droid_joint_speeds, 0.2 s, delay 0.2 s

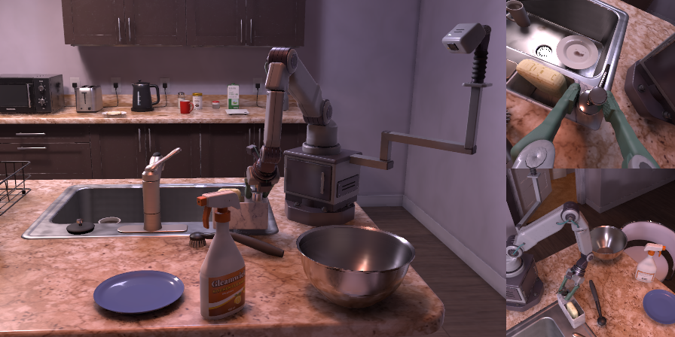R joints -11 52 120 -37 52 -7, 259 -54 126, -43 -57 -70, -80 60 0, 35. Camera 1377 889 574, -74 -63 -25, -65 76 1

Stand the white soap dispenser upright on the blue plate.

[-0.12, 0.00, -0.61, -0.40, 0.30, -0.67, 0.75]
